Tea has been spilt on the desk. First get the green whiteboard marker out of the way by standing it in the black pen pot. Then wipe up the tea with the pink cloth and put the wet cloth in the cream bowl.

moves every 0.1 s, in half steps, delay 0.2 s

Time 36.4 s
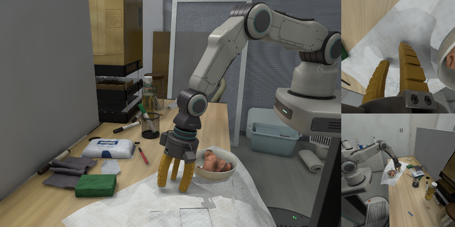C519 R501601397481598490588522542047e550490423

R498506498500498500500
R494510491500496500500
R491510484500492500500
R492508480500492500500
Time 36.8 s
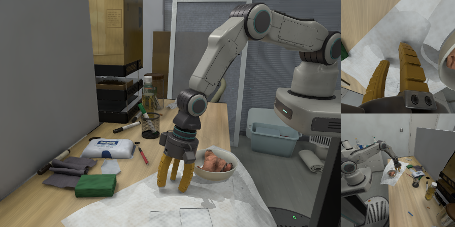C519 R500601396481598490587522543047e550491422

R492506480500492502500
R492506480500490502500
R492506480502490500500
R491506482502492500500
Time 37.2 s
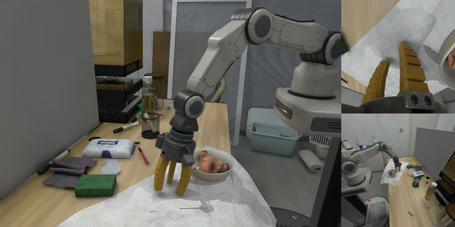C519 R498601392480597489584522549046e550494421

R489506482500492502500
R489504482500492502500
R489506482500492500500
R489506482500492500500
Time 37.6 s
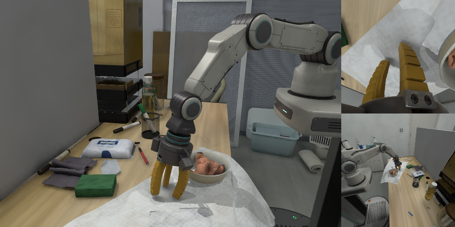C519 R496601388481598489582522554046e551497419

R492506486500494500500
hold
hold
hold
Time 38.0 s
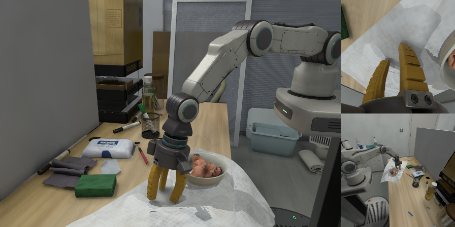C519 R494601384481598489579522557046e551500418

hold
hold
hold
R497482506500500502500
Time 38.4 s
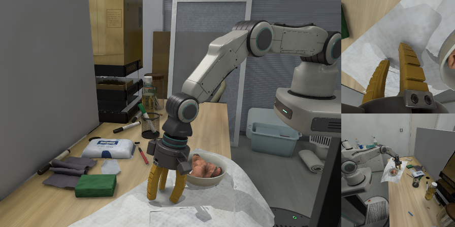C519 R494601384481598489579522557046e551501418

R492462511497500504500
R476436520495504507500
R461426533492510513500
R440442548488516520500
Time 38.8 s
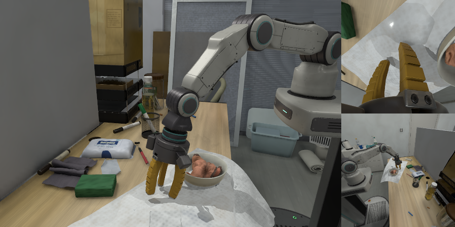C519 R493596385479597488579524556047e551497419

R427474562485518524500
R420492568485520528500
R418494570484520530500
R420494570486520530500
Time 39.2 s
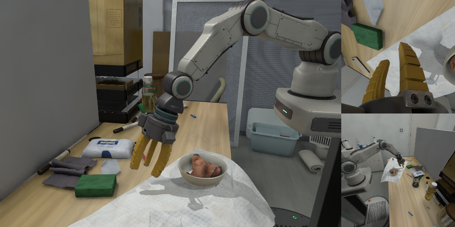C519 R478586397460590483580543542047e548488428

R420496568487520528500
R428504560487518524500
R437512545490514521500
R450524525493508515500
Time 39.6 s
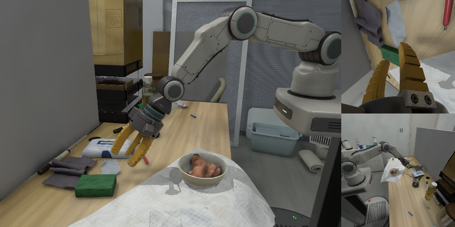C519 R463586409443580482575560527047e545491435

R460534509
R470538498
R477534492
R489522484500498502500
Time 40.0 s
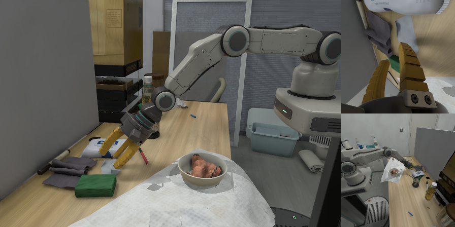C519 R453592413436574482571567521047e542503438

R498508477500496502500
R504500476
R504498476500496500500
R504498476500496500500
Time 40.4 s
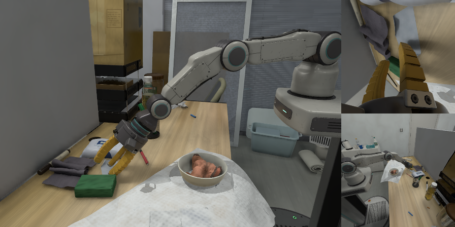C519 R450596409436574481571567522047e543513437

R504498476500496500500
R504498476500496500500
R504498476500496500500
R504500476
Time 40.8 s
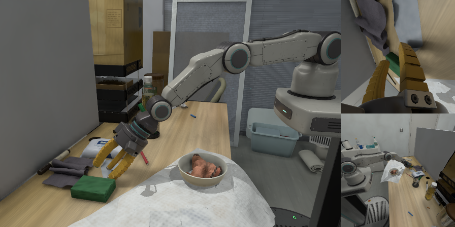C519 R451596404436574479570567524047e543514435

R506500479500496500500
R505498487
hold
hold
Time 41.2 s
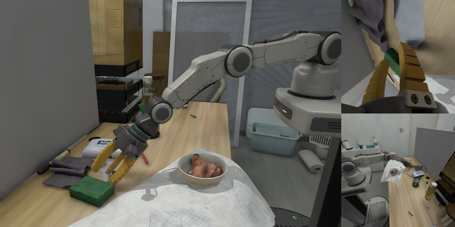C519 R452596399437574477569567526047e544516433

hold
hold
hold
hold
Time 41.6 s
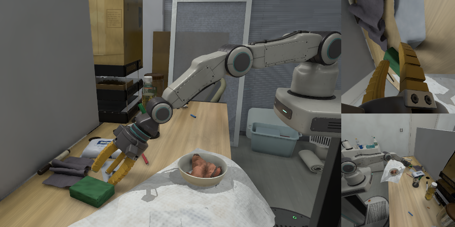C519 R452596399437574477569567526047e544516432

hold
R505482507
R510464510
R515448515
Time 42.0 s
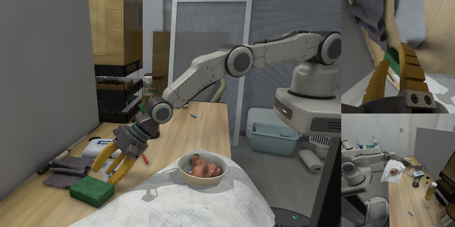C519 R452595399437574477569567526047e544516432

R523444517501500496500
R535434519501500492500
R547426519504500489500
R555422521505500485500
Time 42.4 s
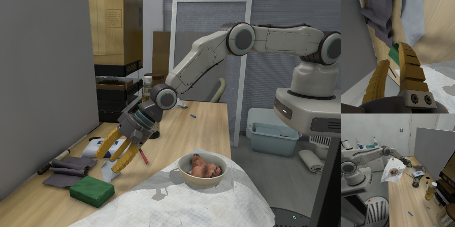C519 R456585401438575478570566527047e544501433

R559422519505502483500
R561424520505502483500
R557430519505500483500
R544446514505500487500
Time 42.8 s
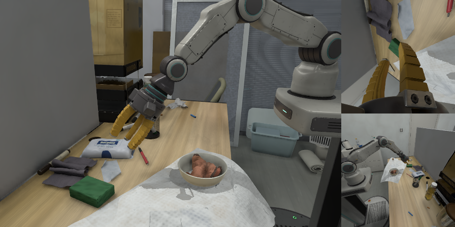C519 R469566406447582481577557528047e550474435

R529464510502500490500
R515482505
hold
hold
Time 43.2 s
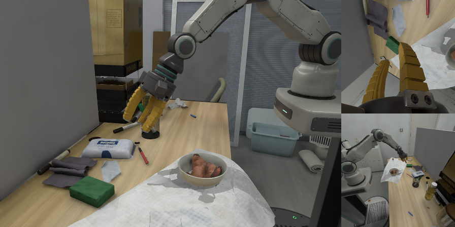C519 R476558407452586483581551529047e555465436

hold
hold
hold
hold
